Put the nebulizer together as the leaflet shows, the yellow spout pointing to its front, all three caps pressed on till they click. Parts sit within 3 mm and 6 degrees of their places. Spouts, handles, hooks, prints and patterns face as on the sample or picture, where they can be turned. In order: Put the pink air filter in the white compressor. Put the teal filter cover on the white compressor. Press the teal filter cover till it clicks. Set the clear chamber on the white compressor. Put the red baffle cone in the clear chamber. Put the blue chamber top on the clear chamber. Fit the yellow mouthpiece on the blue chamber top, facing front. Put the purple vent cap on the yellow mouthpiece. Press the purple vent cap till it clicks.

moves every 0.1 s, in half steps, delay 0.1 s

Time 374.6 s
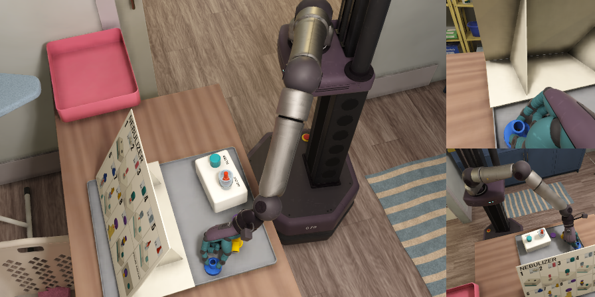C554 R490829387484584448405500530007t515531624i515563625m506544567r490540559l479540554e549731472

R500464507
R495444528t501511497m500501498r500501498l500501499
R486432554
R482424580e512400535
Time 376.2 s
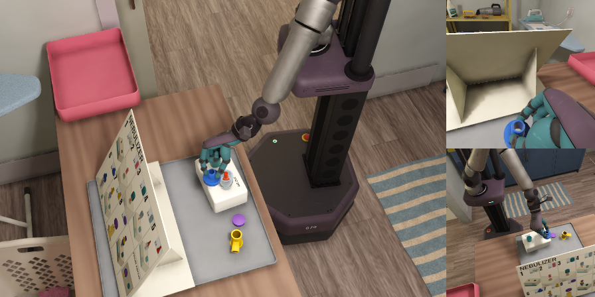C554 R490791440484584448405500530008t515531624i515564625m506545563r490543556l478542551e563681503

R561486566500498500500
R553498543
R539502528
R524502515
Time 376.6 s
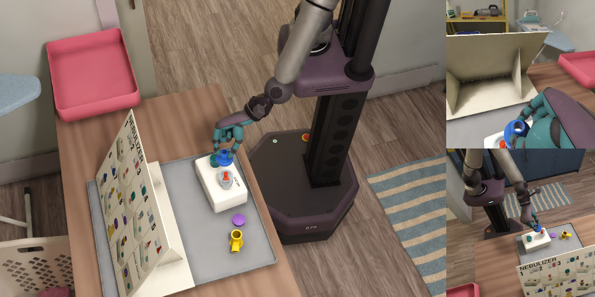C554 R499787452484584448404500529008t515531624i515564625m506545563r490543556l478542551e569675513

hold
R505500504
hold
hold
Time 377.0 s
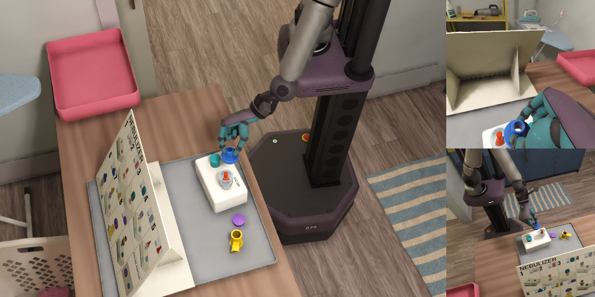C554 R502788454484584448404500529008t515531624i515564625m506545563r490543556l478542551e569674515

hold
R495502489
R491508474
R486512458502500501500
R483516451
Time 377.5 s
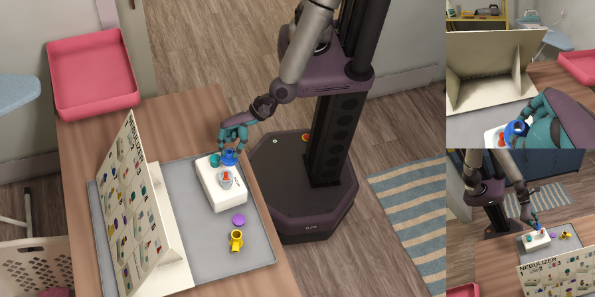C554 R502789452484584448404500529008t515531624i515564625m506545563r490543556l478542551e569675513

R486520458
R491522471
R495520486
R499518494
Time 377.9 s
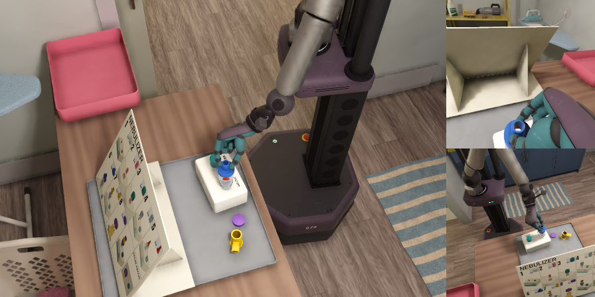C554 R499792445484584449404499529008t515531624i515564625m506545563r490543556l478542551e568679507

R500522500
R502528501e508522471
R500532503e511524468
R502532504
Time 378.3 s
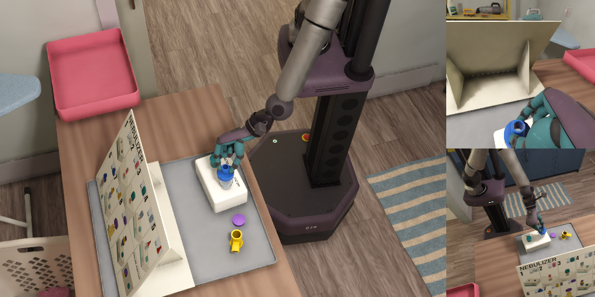C554 R499796444484584449404499529008t515531624i515564625m506545563r490543556l478542551e568681503

R500522503
hold
hold
R500502503
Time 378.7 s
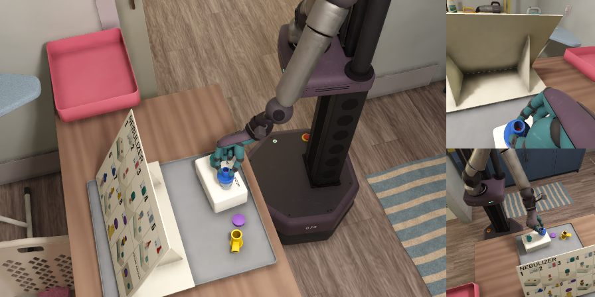C554 R499799444484584449404499529008t515531624i515563625m506545563r490543556l478542551e569684499

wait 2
R500512503
R500522503
R502532501
R502538501
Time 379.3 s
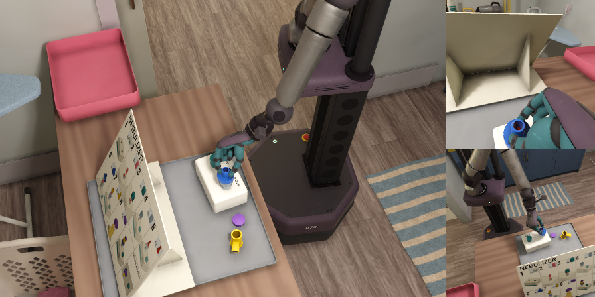C554 R499800444483584448404499529008t516531624i515563625m506545563r490543556l478542551e569685499

R502544501
R501550498
R501550498
hold
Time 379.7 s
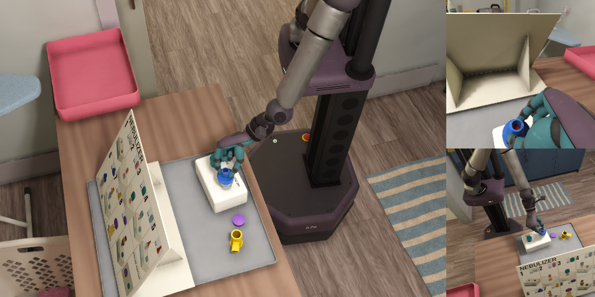C554 R499801445482583447404498530008t520530624i516561624m506545563r490543556l478542551e569686497

hold
R505548496506500495500
hold
hold
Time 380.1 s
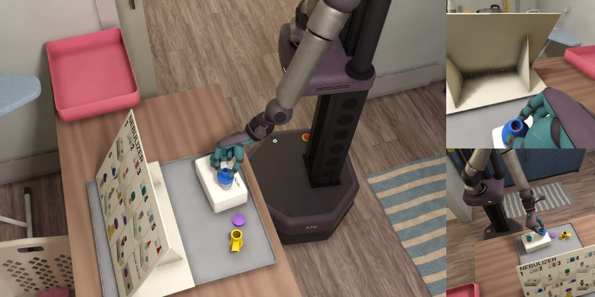C554 R499801445482583447405498530009t521529624i517561624m506545563r490543556l478542551e569686497

hold
hold
R505538496t497507499i500496500
R505530496t499500500i500500501
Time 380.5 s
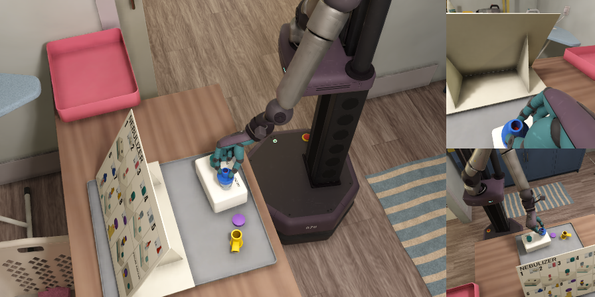C554 R499801445482583447405498530009t521529624i517560624m506545563r490543556l478542551e569686497

R504520495t500498500i500502500
R505510494t499496500i499505500
R505498494t497489500i498514501m500499503r500499502l500499501e504496505
R505482496t494487500i498518502m500499507r500498506l501497503e505488513
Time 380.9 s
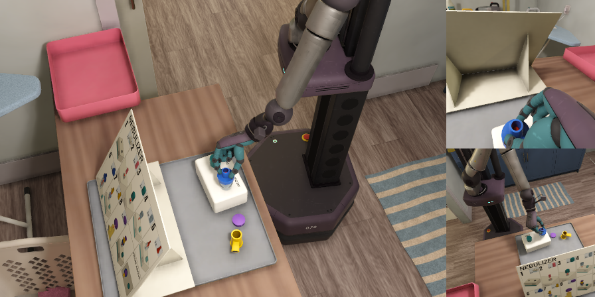C554 R499801445483584448405499530011t522527624i517561623m506545563r490543556l478542551e569686497

R503458500t492486500i498520502m500498507r500499504l500498503
R502440497500502500500t495495500i498514501m500499507r500499503l501498506
R511446474500512500500t498501500i499502501m500500505r500499505
R526474440500524500500i500496500m500501504l501500503
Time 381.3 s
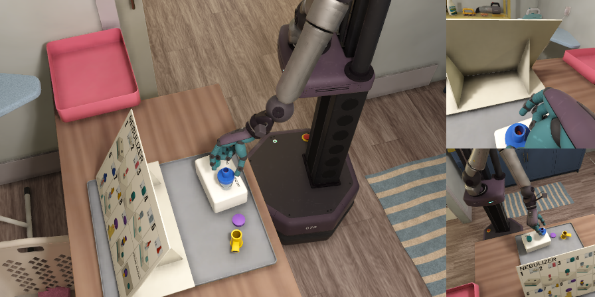C554 R499795444483584449405499530034t515514624i515582625m506543571r490541560l478539555e569682502

R540514410501536498500r500500504l500500502
R548548396501544498500r500500502l500500502
R550570396502546497500i500499500e502600398
R550578400502546497500
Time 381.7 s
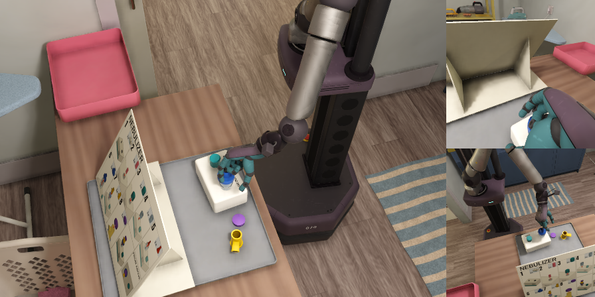C554 R504797429474584453412499548029t515516624i515577625m506544574r490540565l478539559e568686497

R544574416501540498500
R536566430501534498500
R526550450500526500500
R517536466498518499500
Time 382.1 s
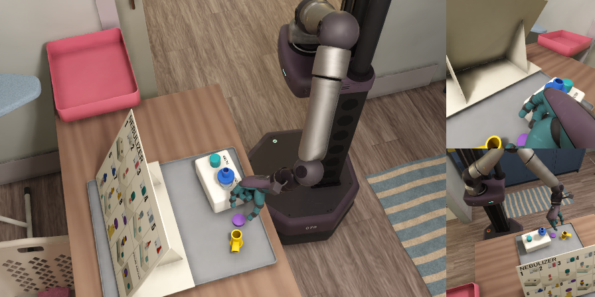C554 R510807417466585461424499565029t515517624i515577625m506544574r490540566l478539559e568704482

R511520481498510499500
hold
hold
R499500502500500500500
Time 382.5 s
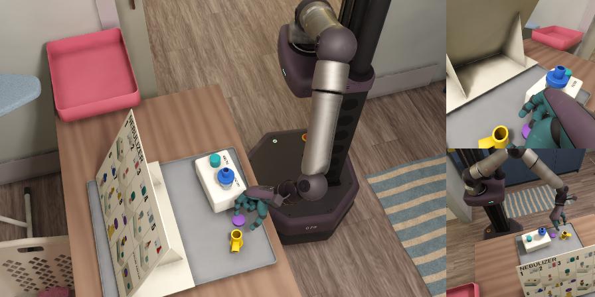C554 R513812412463585463429500571029t515517624i515577625m506544574r490540566l478539559e567711478

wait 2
R494510495
R488522489
R481538482
R478546479
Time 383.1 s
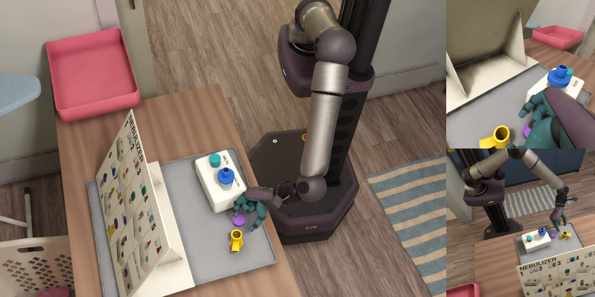C554 R512814411463585463429500571029t515517624i515577625m506544574r490540566l478539559e567713477

R480548480
R483544483e493550483
R485534487
R487526491
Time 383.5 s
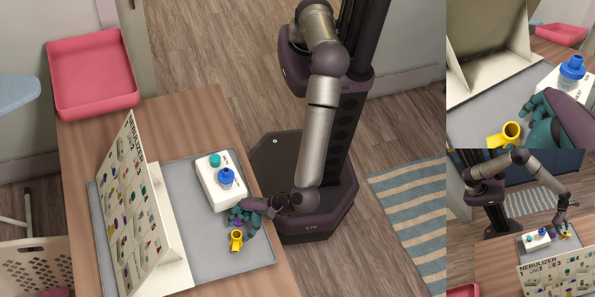C554 R508821408463586464429500571029t515517624i515577625m506544574r490540566l478539559e564721474

hold
hold
hold
hold
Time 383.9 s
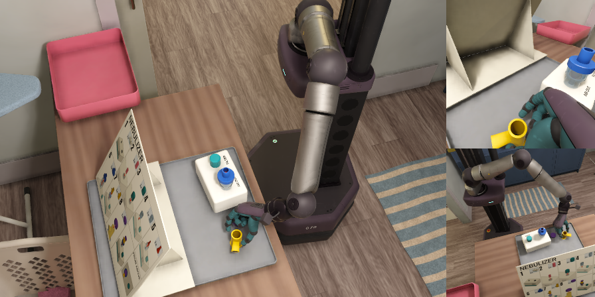C554 R507825406463585463429500571029t515517624i515577625m506544574r490540566l478539559e563725472

Rt500505500i500496500
hold
Ri500496500
Rt500504500i500496500
Rt500504500i500496500
Ri500496500
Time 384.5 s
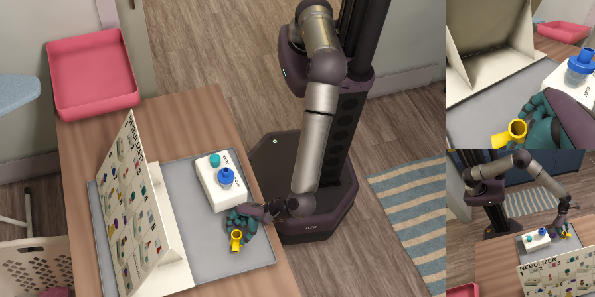C554 R507825406463585463429500571022t516521624i515573625m506544574r490540566l478539559e563725472

Rt500504500i500496500
Rt500504500i500496500
Ri500496500
Rt499501500i500498500
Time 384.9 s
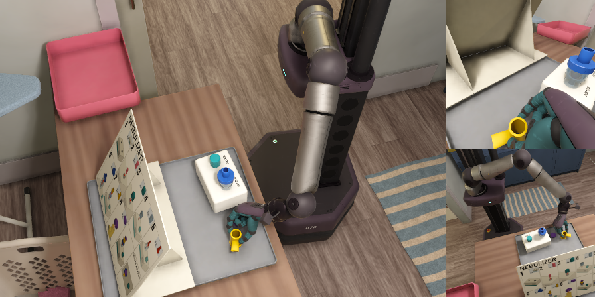C554 R507825406463585463429500571016t516525624i515569625m506544574r490540566l478539559e563725472

Rt500507498i501493498m500500499r500501499l501500499
Rt501513496i502487496m500500497r500500497l501500497
Rt501515496i502485496
Rt501515496m500500497r500500497
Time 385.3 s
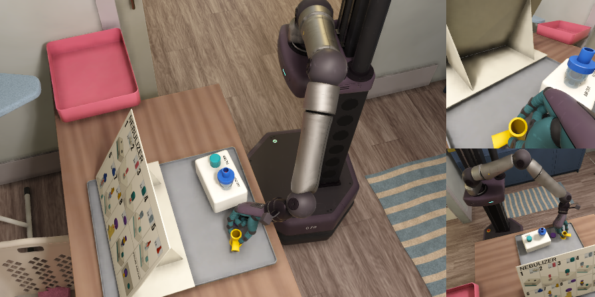C554 R507825406463585463429500571014t515527624i516567625m506544573r490540565l479539558e563725472

Rm500500497r500500497l500500498
Rm500500497l500501498
Rt502515496m500500497r500500497l501501498
Rm500500497r499500497l500501498
hold
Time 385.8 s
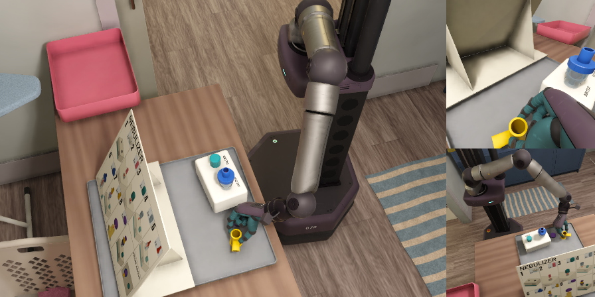C554 R507825406463585463429500571013t515527624i516567625m506544569r491540561l479540555e563725472

R500490503m500500497r500501498l500500498
R500472503500498500500
R494456505500490500500m500500497r500501498l500501498
R485450511499478502500
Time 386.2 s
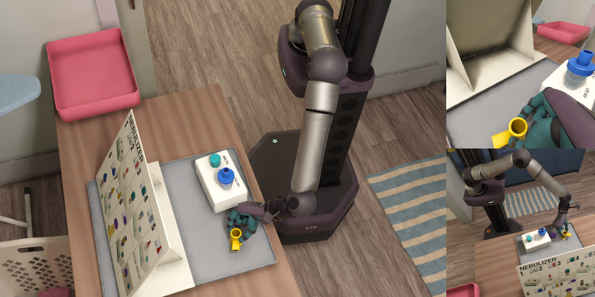C554 R506823406463585463429500570013t515527624i515567625m506544565r491541558l479540552e563724473

R474452519499466502500
R469456522499458502500m500501499r500502499
R465460524500454500500e497432535
R467462525500452500500e497436535
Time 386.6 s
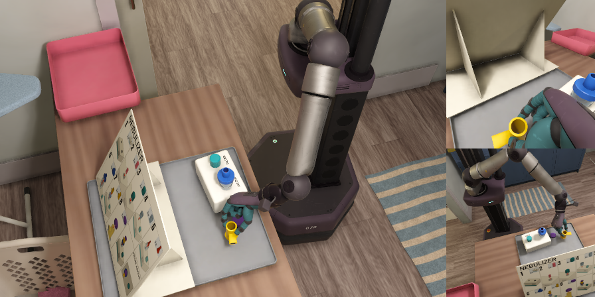C554 R502815408470585457417499556013t515527624i515567625m506544563r490542556l478541551e563713477

R464462526500450500500e497442535
R466460527500450500500e496446536
R467462528500450500500e498452533
R469462529500450500500e503458530
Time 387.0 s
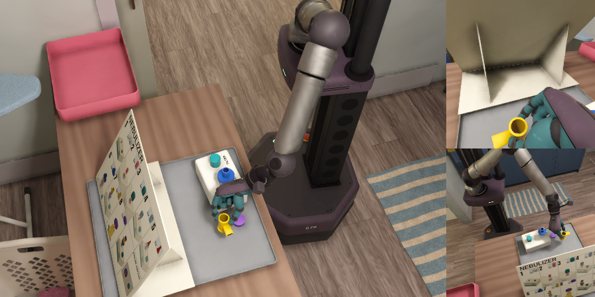C554 R497809412483585450405499531014t515527624i515567625m506545562r490543556l478541551e562703483

R473466527500456500500e512470521
R480472525500464500500e522484511
R486480519500472500500
R490488520501478498500e516498502
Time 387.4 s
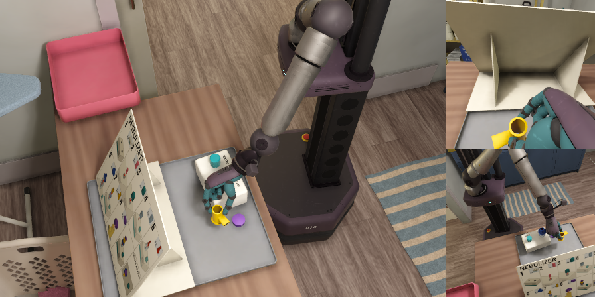C554 R493805415494585448400499510014t515527624i515567625m506545562r490543556l478541551e564697487

R490490520501480498500e443472528
R488480521500474500500e378448563
R482468522497466500500e347440587
R480458525496458502500e349448601
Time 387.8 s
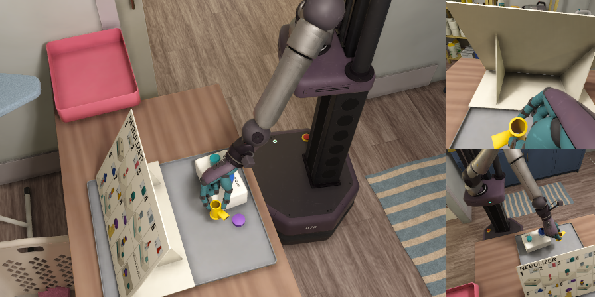C554 R492803419503586449400500495014t515527624i515567625m506545562r490543556l478541551e559694490

R482456529497452500500
R484456533499450502500
R484458536499448502500
R486460539499448502500
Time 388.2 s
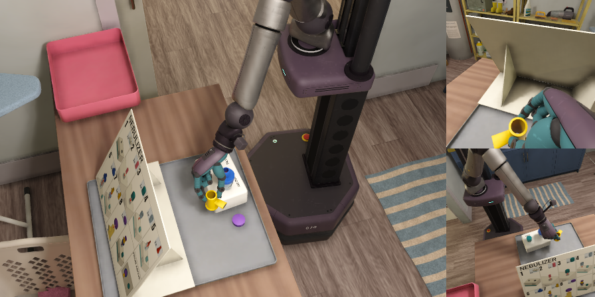C554 R489797423516585450405500470014t515527624i515567625m506545562r490543556l478541551e535686507

R486460539499448502500
R490462542499448502500
R492464541499448502500t503515496
R494466543499450502500
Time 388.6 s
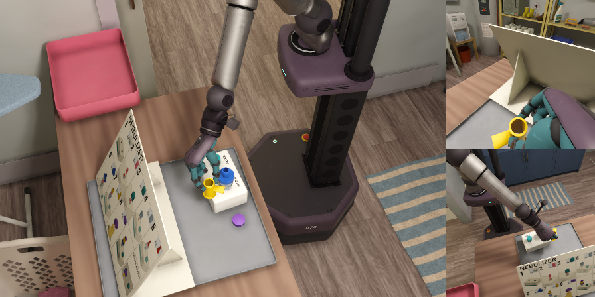C554 R487791430528586457417499444014t515527624i515567625m506545562r490543556l478541551e517686527

R497466542500450500500
R500468544498450499500
R503470544498450499500
R505472545498450499500
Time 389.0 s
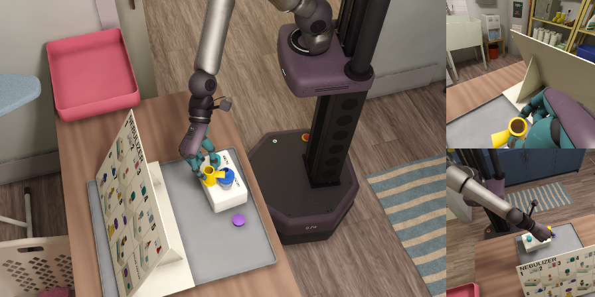C554 R487786436539586466436499423014t517527624i515567625m506545562r490543556l478541551e504692545

R508472543500452500500
R510476541500456500500
R510480537500462500500
R509484529498468499500
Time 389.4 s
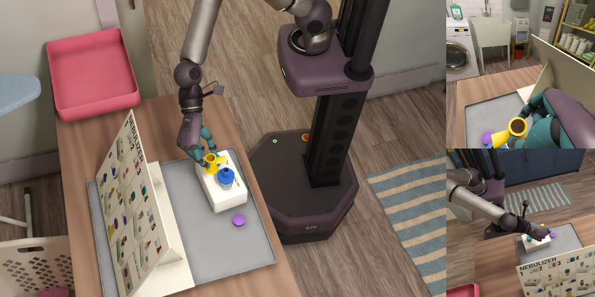C554 R489782443547586478458499409014t517527624i515567625m506545562r490543556l478541551e498699556

R506488522500476500500
R505492514500484500500
Rt501514496
R504496505
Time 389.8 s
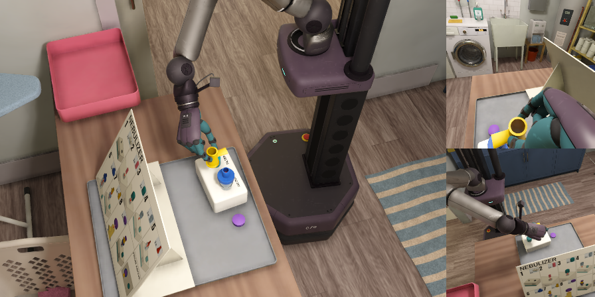C554 R490780447549586484470499405014t517527624i515567625m506545562r490543556l478541551e495702560

hold
hold
R514502498497502500500
R528504495
R543508492494504501500
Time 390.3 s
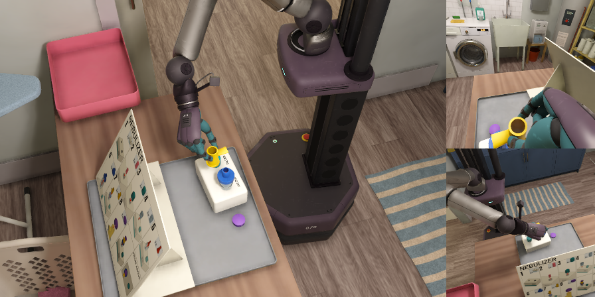C554 R490780447549586484471499404014t517527624i515567625m506545562r490543556l478541551e495703560

R550510492494504501500
R545514493
R532516496497502500500
R518516498
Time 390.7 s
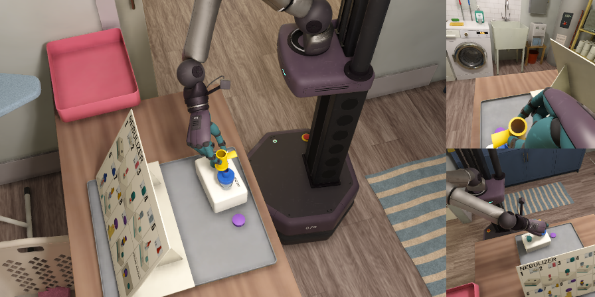C554 R497782445549585481469496405014t517527624i515567625m506545562r490543556l478541551e496702560

R509516501t500514497i502485496
R503512502
R503512502
R503512502
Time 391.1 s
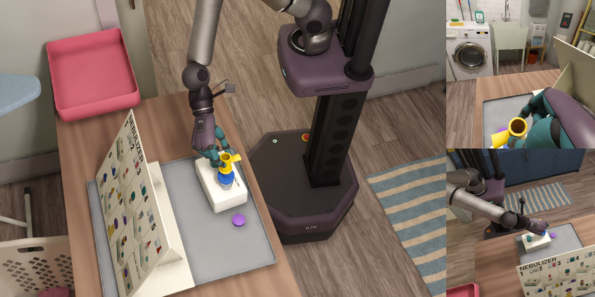C554 R499785445549585480468496405014t516527624i515567625m506545562r490543556l478541551e495703559

R503512502
hold
hold
R500502503
